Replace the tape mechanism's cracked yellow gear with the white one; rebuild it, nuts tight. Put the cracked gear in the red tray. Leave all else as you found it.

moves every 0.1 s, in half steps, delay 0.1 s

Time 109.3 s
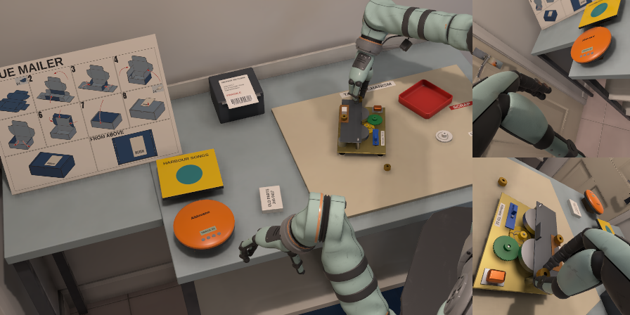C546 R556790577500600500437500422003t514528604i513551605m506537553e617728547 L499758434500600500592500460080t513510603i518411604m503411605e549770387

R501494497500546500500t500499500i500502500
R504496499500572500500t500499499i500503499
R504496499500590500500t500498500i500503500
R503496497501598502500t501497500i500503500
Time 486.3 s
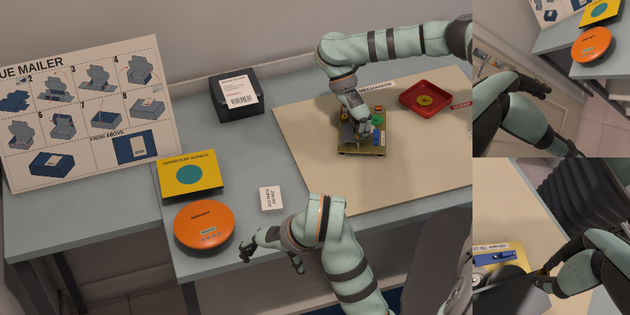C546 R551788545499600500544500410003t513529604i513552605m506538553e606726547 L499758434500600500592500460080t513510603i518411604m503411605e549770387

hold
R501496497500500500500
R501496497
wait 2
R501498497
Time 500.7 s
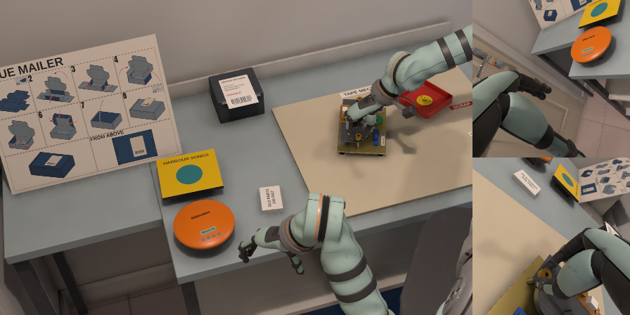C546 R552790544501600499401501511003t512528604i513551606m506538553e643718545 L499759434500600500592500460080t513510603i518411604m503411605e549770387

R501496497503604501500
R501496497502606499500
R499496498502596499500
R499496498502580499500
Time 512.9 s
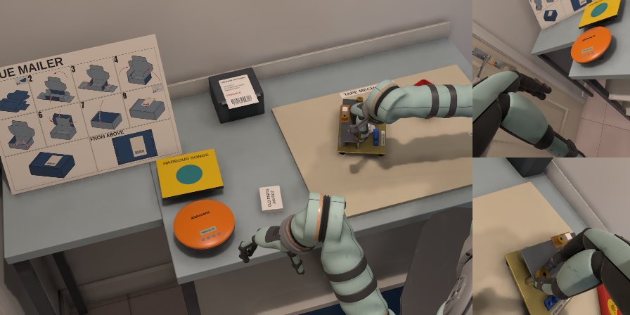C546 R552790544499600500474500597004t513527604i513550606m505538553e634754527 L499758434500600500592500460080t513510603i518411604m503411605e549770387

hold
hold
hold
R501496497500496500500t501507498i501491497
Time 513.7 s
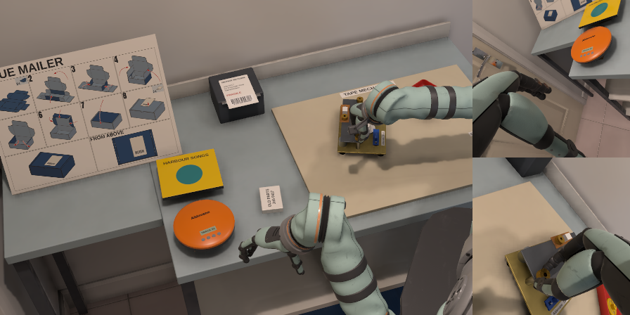C546 R551790544500600500466500594006t513526604i513552606m505538553e633754526 L499758434500600500592500460080t513510603i518411604m503411605e549770387

R503496497500406500500t500497500i500501499
R503496497500396500500t500494500i500505499m500500501
R503496497500396500500t500497500i500505499m500499505
R501496497498404501500m500499504
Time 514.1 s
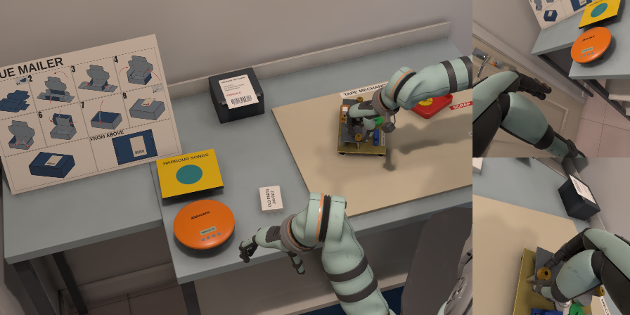C546 R552790544501600500413500549012t513522604i513555605m505538553e644734538 L499758434500600500592500460080t513510603i518411604m503411605e549770387

R499496498498410501500i500501500m500499506
R500494500498418501500i500499500m500500503
R502494506501426502500m500501503
R500494506501430502500m500500502
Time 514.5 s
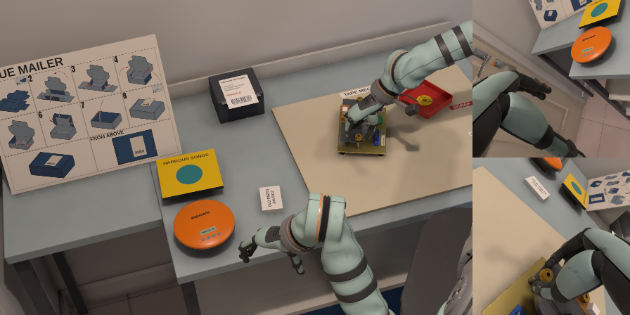C546 R552790544501600501401501486013t513522604i513558605m506537559e639713547 L499758434500600500592500460080t513510603i518411604m503411605e549770387

R500496500498420501500i500499500
R499494496498404501500
R499494496498396501500m500500502
R499496496500394500500
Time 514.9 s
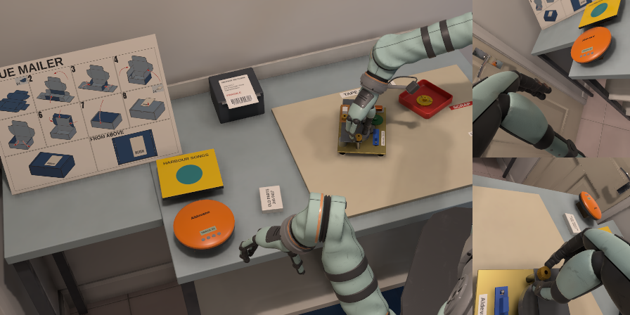C546 R552790545500600500430500429012t513522604i513557605m506537561e633717548 L499758434500600500592500460080t513510603i518411604m503411605e549770387

R498496494500394500500
R498496494502396499500
R499496496502404499500
R501496497501418497500
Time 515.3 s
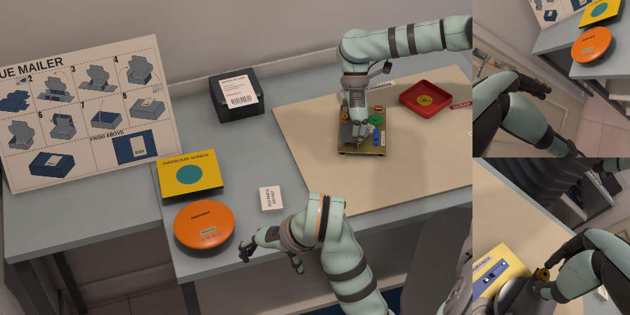C546 R551790544499600499501499400012t513522604i513557605m506537562e617725548 L499758434500600500592500460080t513510603i518411604m503411605e549770387

R503496497503438497500
R503496497504458499500
R503498495502478499500
R501496497502492499500
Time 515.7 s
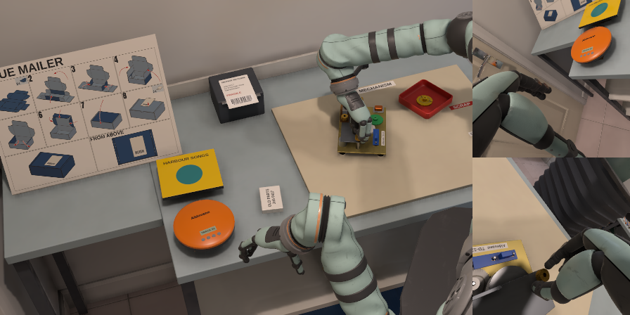C546 R552790544499600499541500409012t513522604i513557605m506537562e607725548 L499758434500600500592500460080t513510603i518411604m503411605e549770387

hold
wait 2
R501498497t499505500i500495500
hold
R501498497500502500500i500495500
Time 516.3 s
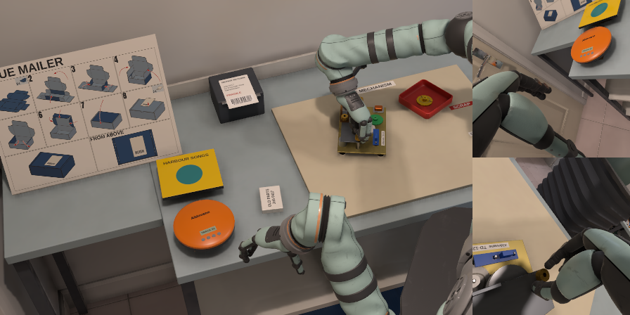C546 R552790544500600500543500410011t513523604i513556605m506537562e606725547 L499758434500600500592500460080t513510603i518411604m503411605e549770387

R501498497500504500500t500504500i500495500
R501496497500506500500t500499500i500495500
R501496497500510500500t501503499i501497499
R501496497500528500500t501508497i501493497m500499498
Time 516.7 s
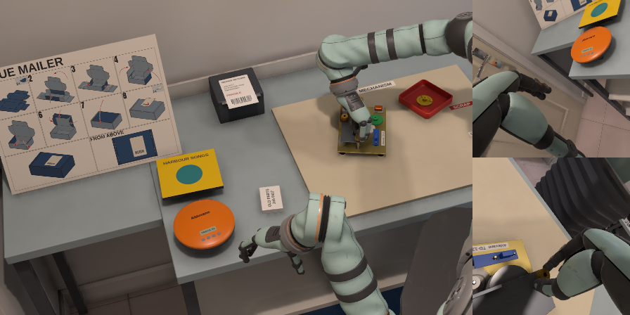C546 R552790544500600500540500408006t512526605i513551606m506537562e606725547 L499758434500600500592500460080t513510603i518411604m503411605e549770387

R500496500500550500500t501512496i501491496m500500497
R502498499500576500500t501511497i501491497
R502496499501594502500i502490497m500500497
R502496499501602502500m500500497
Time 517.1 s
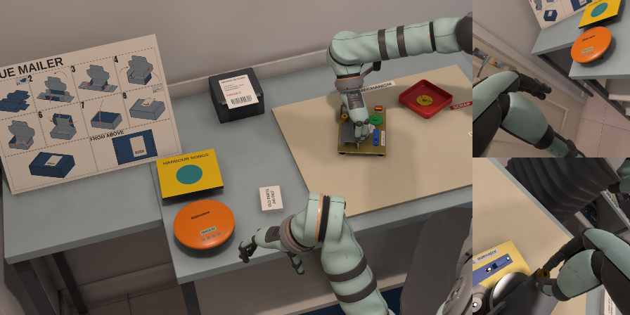C546 R552790544500600500504500400003t512528604i513550605m506537560e614725548 L499758434500600500592500460080t513510603i518411604m503411605e549770387

R502496499500606500500e582470500
R504496499500608500500m500500497
R504496499501604502500
R504498499501592502500
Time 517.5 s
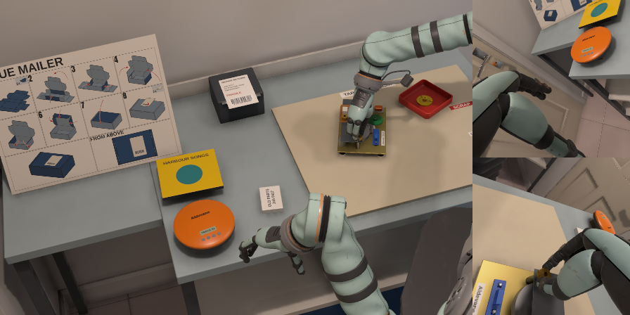C546 R552790544501600500432501427003t511529604i514551606m506537557e631719548 L499758434500600500592500460080t513510603i518411604m503411605e549770387

R504498499501580502500t503508498m500500498
R503498497501574502500e515466501
R502498493498570501500e528514489
R502498493498570501500m500501498e543568471
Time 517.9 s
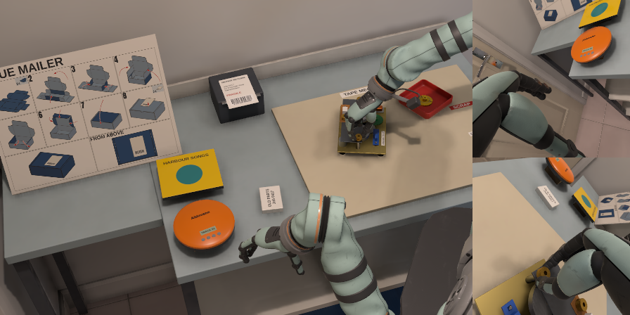C546 R552790544501600501402501482003t512529604i514552606m506537554e637710548 L499758434500600500592500460080t513510603i518411604m503411605e549770387

R503498495501578502500
R503498497503592501500
R501496497502604499500t505508498
R499496498502608499500
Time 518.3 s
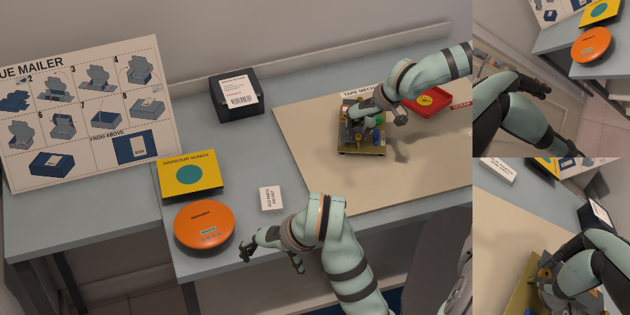C546 R552790544500600499409500540003t511529604i514551606m506538552e645727541 L499758434500600500592500460080t513510603i518411604m503411605e549770386

R499498498502602499500
R499496498502588499500
R499496498504570499500
R501496497504550499500
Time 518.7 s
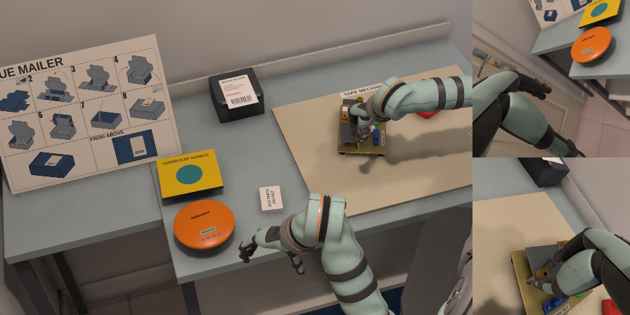C546 R552790544499600498460501592004t514528604i514551605m506538552e636750529 L499758434500600500592500460080t513510603i518411604m503411605e549770386

R501496497501532497500
R499498498501516497500
hold
R501496497
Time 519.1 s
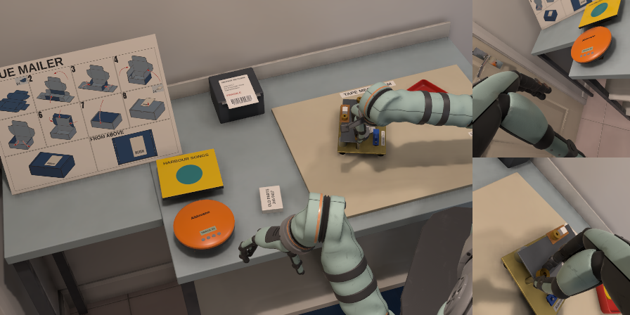C546 R552790544500600500486500599004t514528605i514550605m506538552e629759522 L499758434500600500592500460080t513510603i518411604m503411605e549770386

R501496497500500500500
Rt500506498i500494498
R501496497500496500500t500501500i500498500
R501496496500486500500t500499500i500501500
R501496496500468500500t501499500i501501500
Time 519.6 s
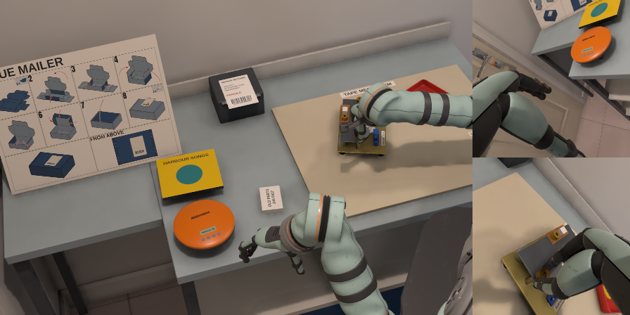C546 R552790544500600500485500599005t513527605i513551605m506538552e629758522 L499758434500600500592500460080t513510603i518411604m503411605e549770386

R501496497501446502500t500498500i500502500
R503496497501420502500t500497500i500502500
R503496497500400500500t500496500i500503500
R503496497500394500500
